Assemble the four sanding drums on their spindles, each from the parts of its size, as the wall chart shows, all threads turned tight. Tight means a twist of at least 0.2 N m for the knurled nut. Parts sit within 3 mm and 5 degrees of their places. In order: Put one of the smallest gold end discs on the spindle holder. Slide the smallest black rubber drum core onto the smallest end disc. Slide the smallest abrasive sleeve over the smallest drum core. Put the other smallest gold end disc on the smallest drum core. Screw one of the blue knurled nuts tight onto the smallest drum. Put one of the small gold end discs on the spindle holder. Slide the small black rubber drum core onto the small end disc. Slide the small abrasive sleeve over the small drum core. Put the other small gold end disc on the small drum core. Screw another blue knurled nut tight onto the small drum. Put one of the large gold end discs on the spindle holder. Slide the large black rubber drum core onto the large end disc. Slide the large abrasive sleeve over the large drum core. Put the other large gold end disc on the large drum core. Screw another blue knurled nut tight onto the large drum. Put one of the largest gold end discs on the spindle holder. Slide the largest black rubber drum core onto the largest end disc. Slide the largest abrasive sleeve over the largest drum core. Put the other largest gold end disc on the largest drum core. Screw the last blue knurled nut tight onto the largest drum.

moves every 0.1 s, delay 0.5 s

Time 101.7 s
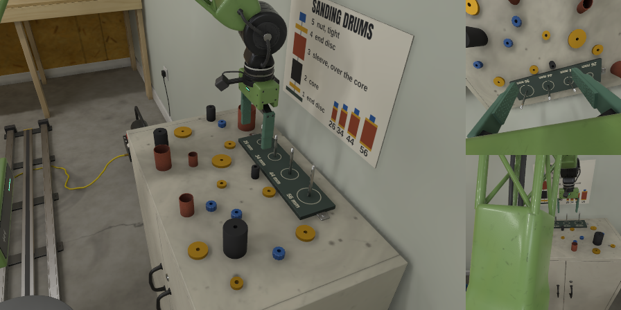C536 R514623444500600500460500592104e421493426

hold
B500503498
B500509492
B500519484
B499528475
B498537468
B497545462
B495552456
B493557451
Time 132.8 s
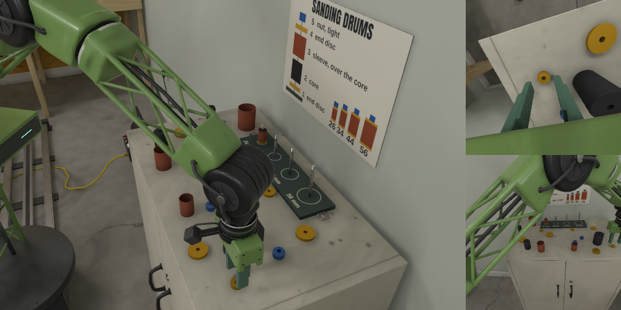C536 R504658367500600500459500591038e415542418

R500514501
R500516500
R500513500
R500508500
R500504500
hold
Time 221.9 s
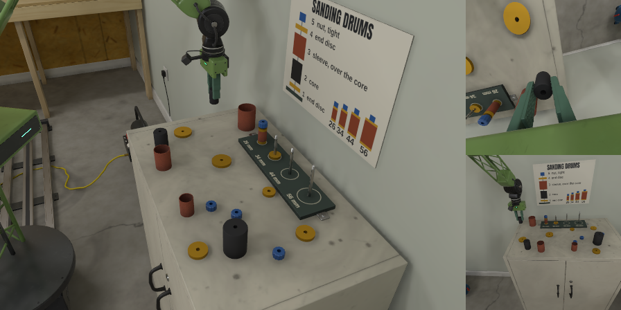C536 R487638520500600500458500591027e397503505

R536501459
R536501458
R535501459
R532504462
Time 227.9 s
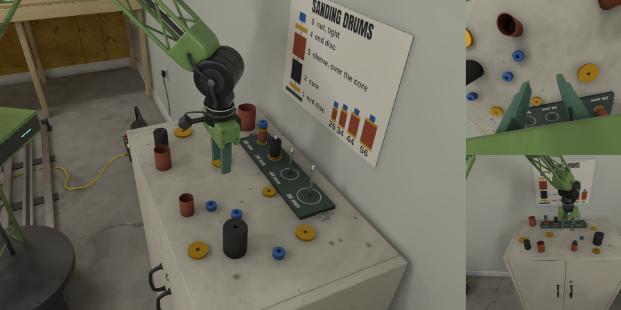C536 R489643432501600500458500591048e401510458

R494508494
R498504498
hold
hold
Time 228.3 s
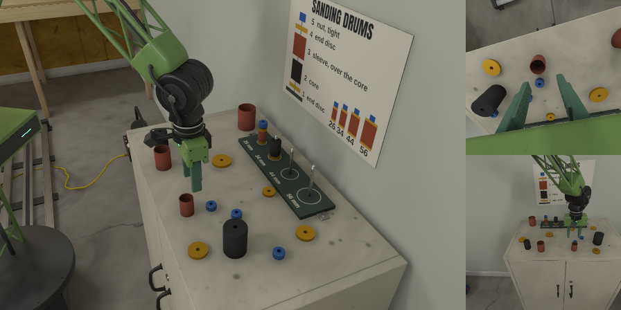C536 R476645419501600500458500591048e394506450

hold
hold
hold
R500506500
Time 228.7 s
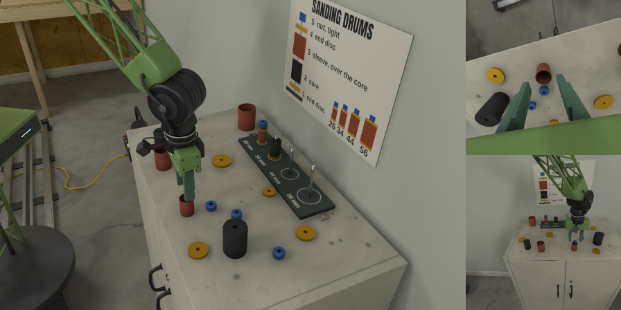C536 R474648417500600500458500591048e395507448

R499513500
R500520500
R500521500
R500518500
R500513501
R500508500
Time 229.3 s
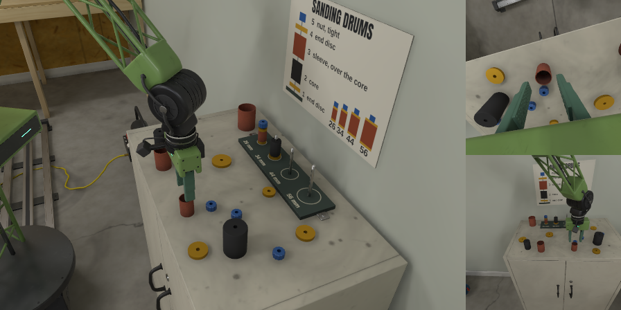C536 R474650417500600500458500591048e396508448

R500504500
hold
R500500500500500500483
hold
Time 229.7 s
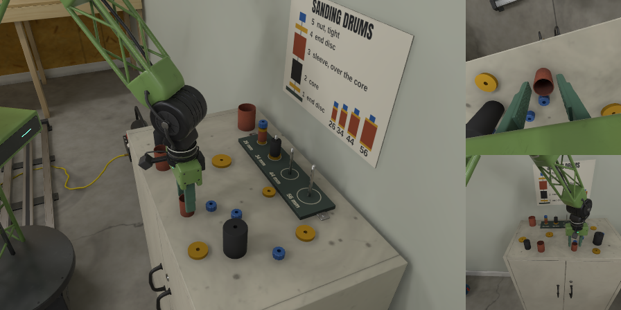C536 R474658417500600500458500591048e400512447

R500500500
hold
hold
hold
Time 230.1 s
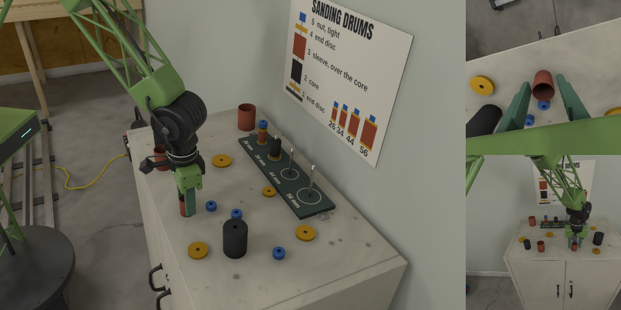C536 R474660417500600500458500591048e400512446

R500489500
R501475501
R504461505
R510456510
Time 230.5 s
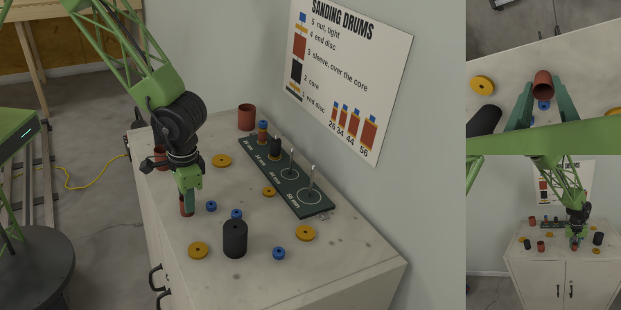C536 R474660417500600500458500591033e400512446

R520459518
R529468526
R536482533
R538492536
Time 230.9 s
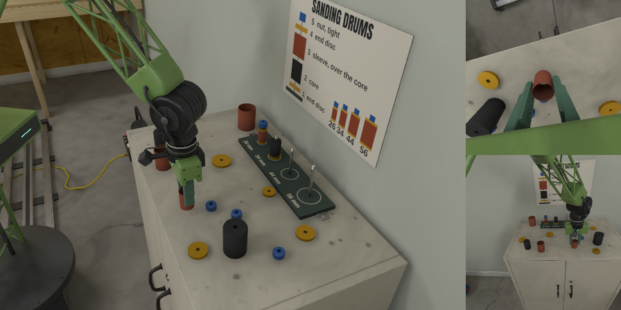C536 R475650418500600500458500591033e396508449

R540497537
R540497537
R540497537
R540497537
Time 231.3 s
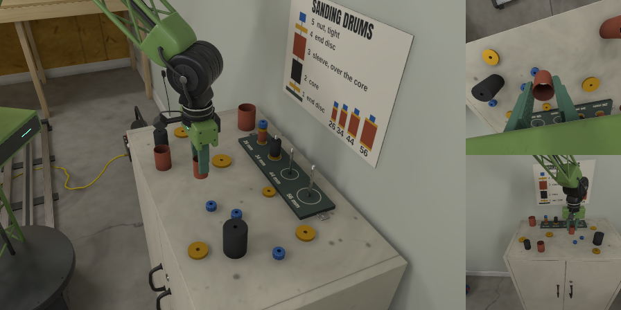C536 R486635429500600500458500591033e396505457

R540497537
R539497537
R539499537
R536501534
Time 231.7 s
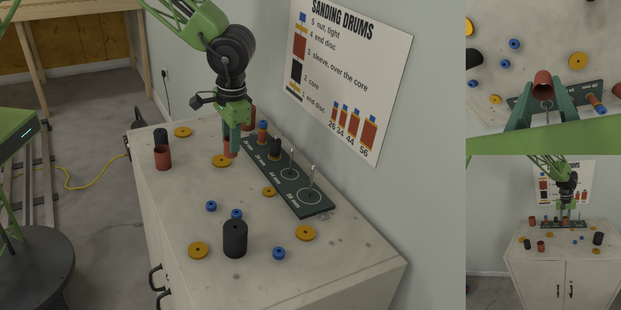C536 R504633446500600500458500591033e406512466

R529507527
R519514518
R510519509
R503519502
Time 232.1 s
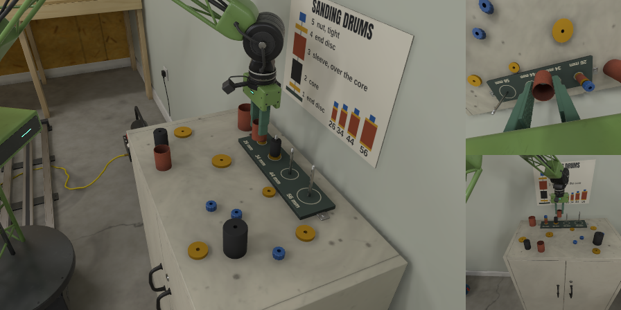C536 R521632463500600500458500591033e417521475

R500512500
R500505500
hold
hold
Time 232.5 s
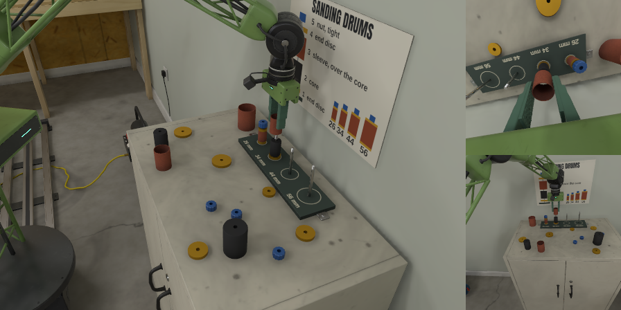C536 R530638472500600500458500591033e424529480

hold
hold
hold
R500501500
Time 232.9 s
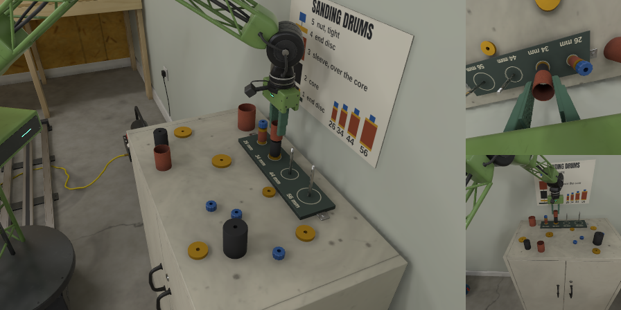C536 R530641472500600500458500591033e425530480

R500503499
R500505499
R500505499
R500505500
R500505500
R500504500
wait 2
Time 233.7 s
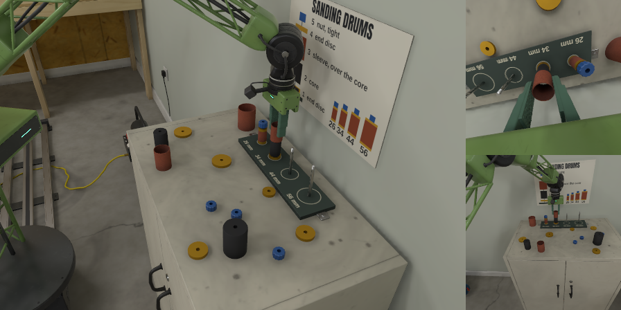C536 R530643472500600500458500591033e425531480

R500511500
R500521500
R500524500
R499519500
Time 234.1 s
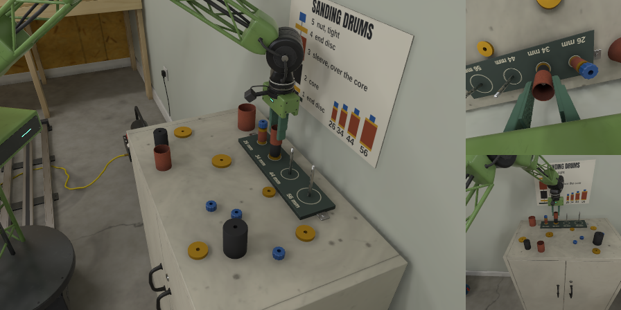C536 R530644472500600500458500591033e426532480

R500513500
R501506500500500500510
R500501500
hold
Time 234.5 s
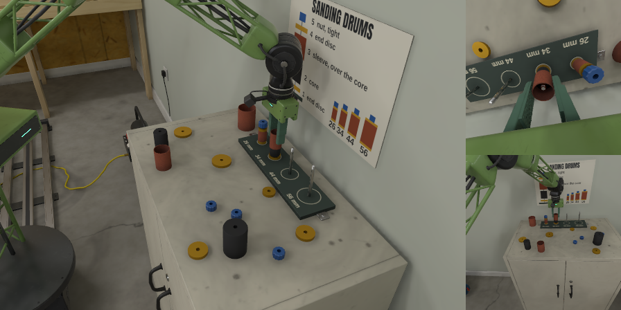C536 R530650472500600500458500591033e428535479

hold
hold
hold
hold
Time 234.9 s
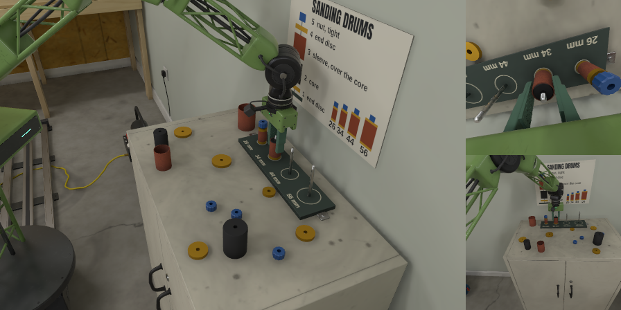C536 R530655472500600500458500591040e429536479

R500490500
R500480500
R499470498
R499468493500500500503
R497474482500500500503
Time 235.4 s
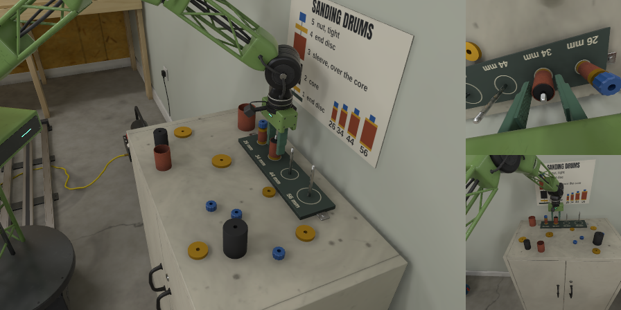C536 R530655472500600500458500591043e429536479

R494486472
R493503464
R492514459
R493520457
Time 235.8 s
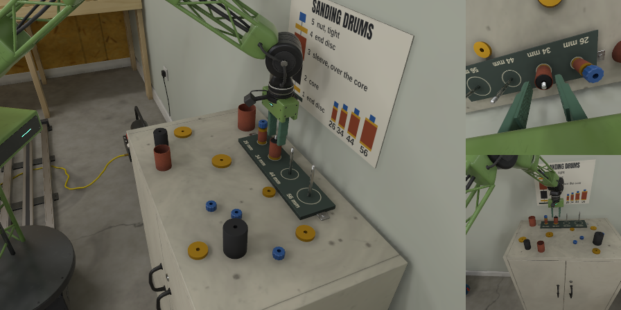C536 R530643471500600500458500591046e425531479

R493523459
R493523464
R494522470
R496519480
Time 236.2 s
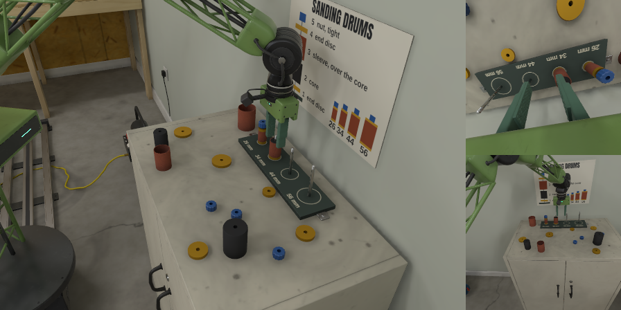C536 R527643455500600500458500591046e424530470

R498517489
R499510496
hold
R500500500
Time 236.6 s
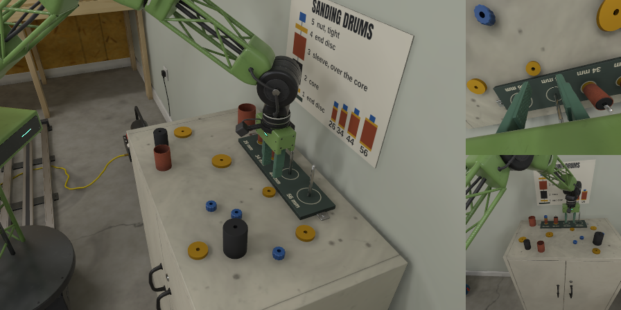C536 R525653439500600500458500591046e425535460

hold
hold
hold
hold
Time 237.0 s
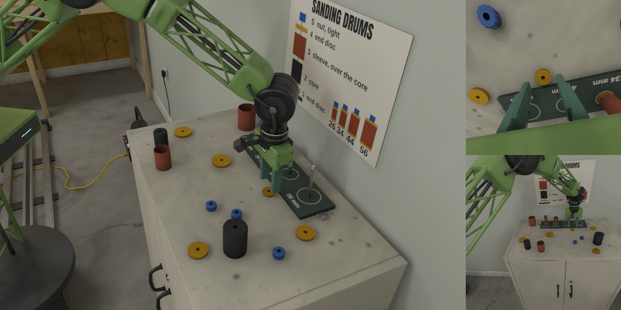C536 R524658436500600500458500591046e426537458

R500507500
R500513500
R500516500
R500513500
R500509500
hold
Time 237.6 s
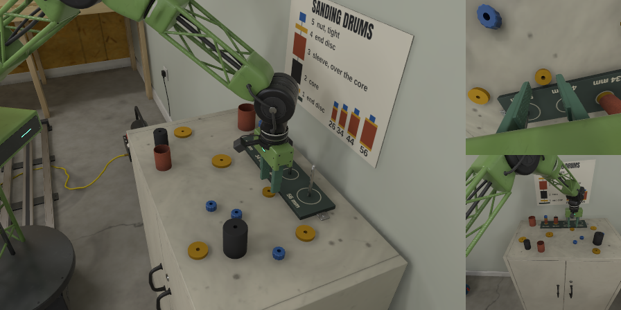C536 R524658436500600500458500591046e427537458

hold
R500500500500500500478
R500501500
hold
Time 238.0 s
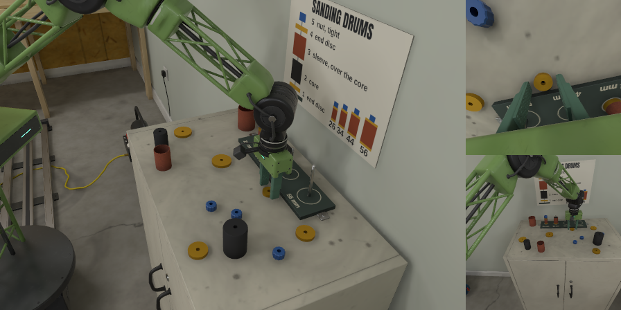C536 R524664436500600500458500591046e428540458

hold
hold
hold
R500490500
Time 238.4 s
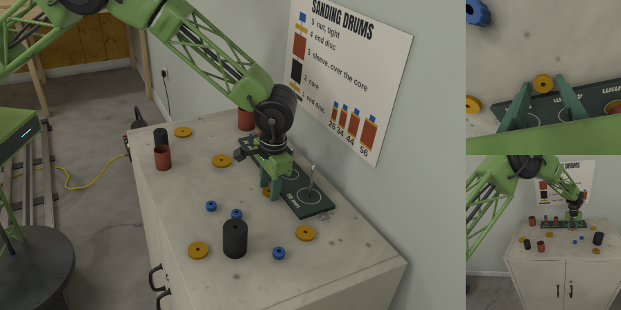C536 R524665436500600500458500591039e429540458

R500478500
R500465501
R500457502
R501451504
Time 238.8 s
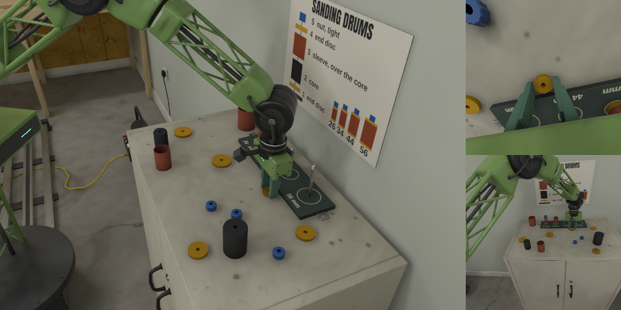C536 R524665436500600500458500591032e429540458

R501451506
R502456510
R503461515
R506472527
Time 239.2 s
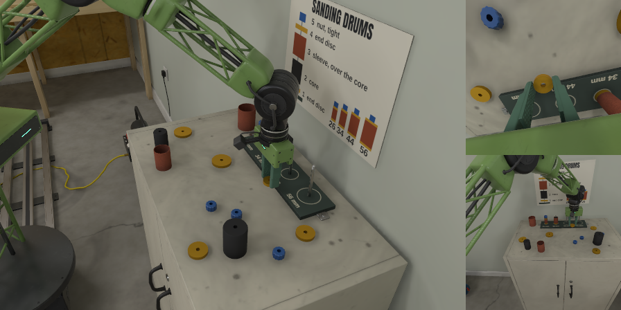C536 R524650437500600500458500591032e424533459

R507481538
R508485544
R508485544
R508488540
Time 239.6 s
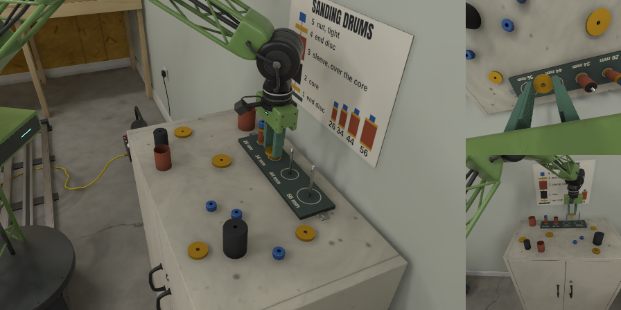C536 R525630441500600500458500591032e419526463

R507495533
R505511524
R503528516
R502538509
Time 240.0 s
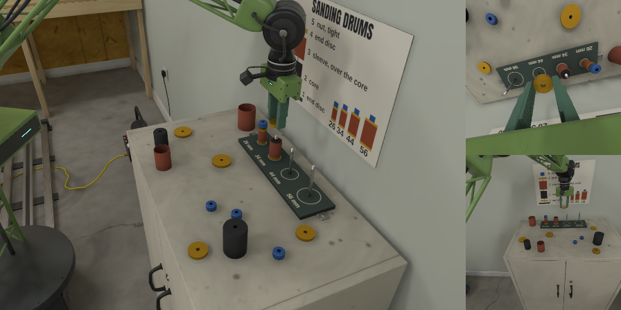C536 R528623459500600500458500591032e419524473

R501538504
R500530502
R500521501
R500511500
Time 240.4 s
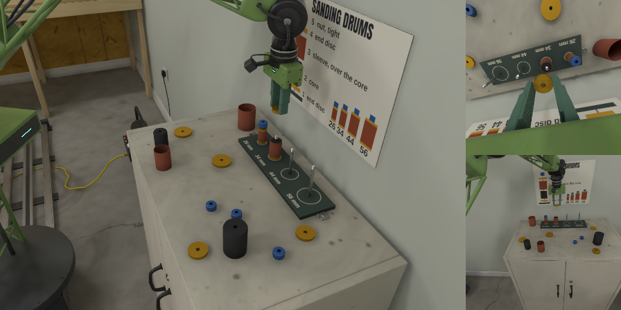C536 R530627471500600500458500591032e421526479

hold
hold
R500500500
R500501500
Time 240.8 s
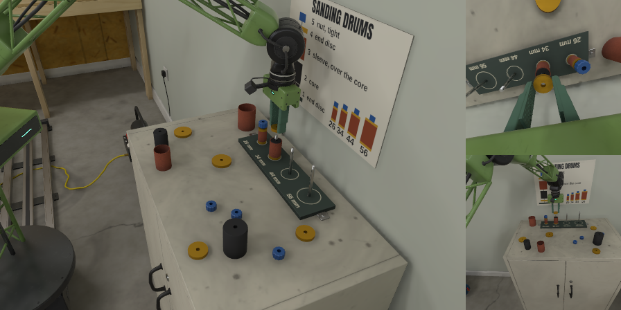C536 R530640472500600500458500591032e425530480

hold
hold
R500501500
R500503499
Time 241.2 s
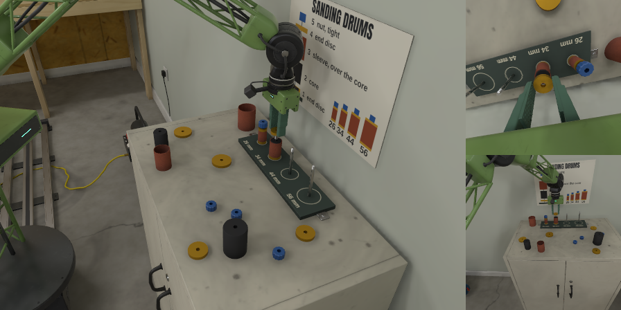C536 R530642472500600500458500591032e425531480

R500504499
R500505500
R500505500
R500505500
R500504500
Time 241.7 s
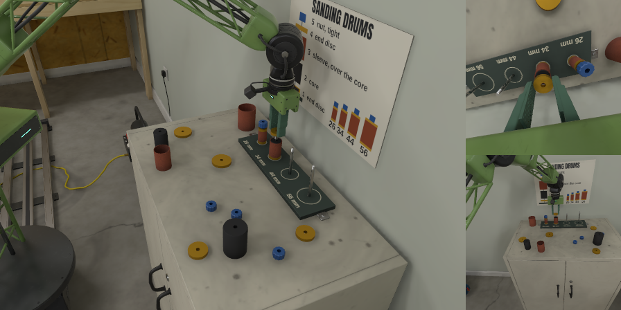C536 R530642472500600500458500591032e425531480

hold
hold
hold
R500503500
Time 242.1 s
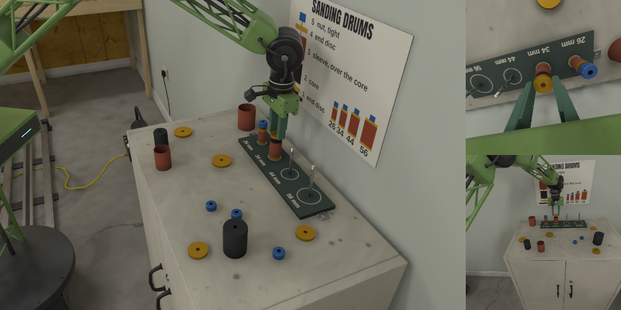C536 R530645472500600500458500591032e426532480

R500507500
R500506500
R500503500500500500511
R500501500
hold
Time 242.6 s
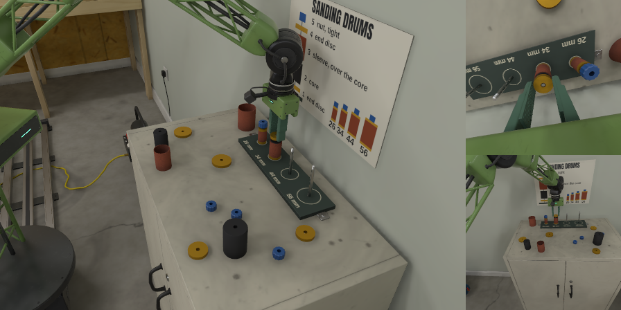C536 R530646472500600500458500591032e426532480

hold
hold
hold
R498492498500499500500
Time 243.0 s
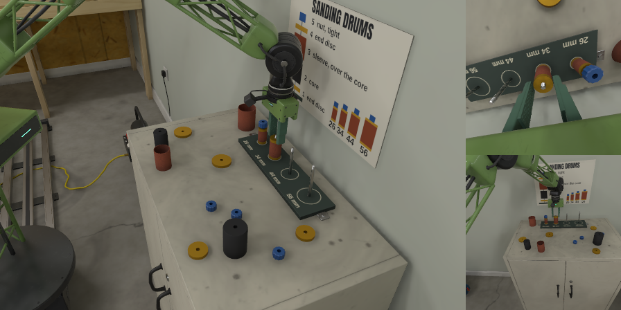C536 R530648472500600500458500591043e427533480

R495485494500497500496
R486485483500493500500
R478491474500488500500
R474495469500485500500
R474496470500483500500
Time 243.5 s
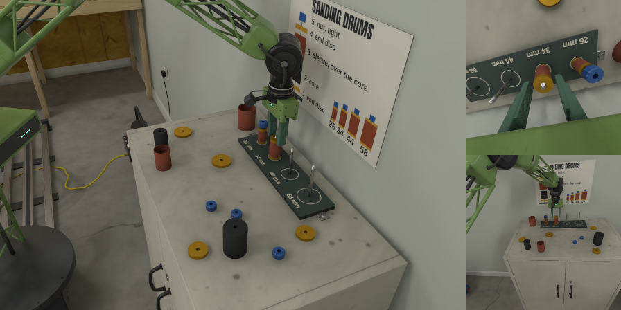C536 R530647472500600500458500591043e426532479

R475498471500483500500
R476498472500483501500
R477499473500483501500
R478500473500483500500
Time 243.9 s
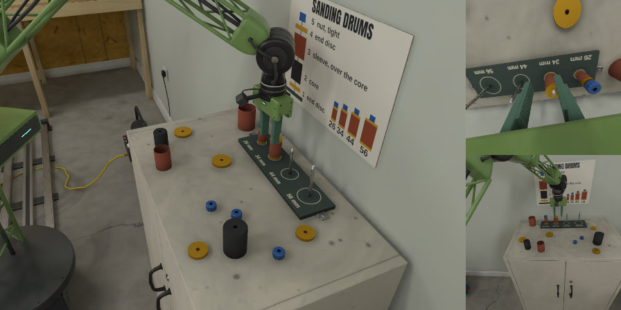C536 R522642461500600500443500582039e420525474

R477498474500483500500
R478499474499483500500
R478501473499483500500
R476502472500483500500
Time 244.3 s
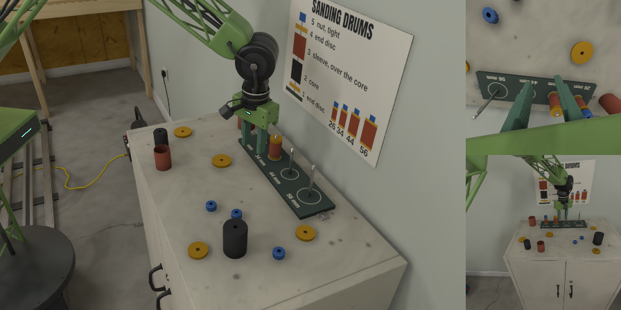C536 R511641449500600500423500564039e413519467

R476507471500483500500
R476512471500483501500
R478518474500485501500
R482524479500487500500
